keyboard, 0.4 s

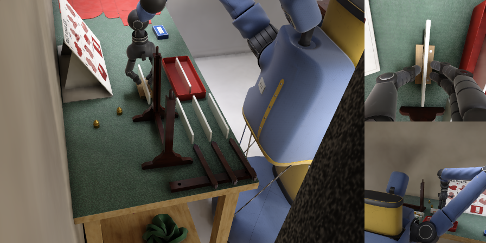R -97 958 1306, 7 100 2, 96 -7 27, 21, tips 0 -22 176, 15 21 178, -15 21 178. Base. Camera 1010, 4 67 74, 100 -6 0

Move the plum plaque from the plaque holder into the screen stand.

> f7 x15 thumb 0 6 0 index 0 -5 0 middle 0 -5 0
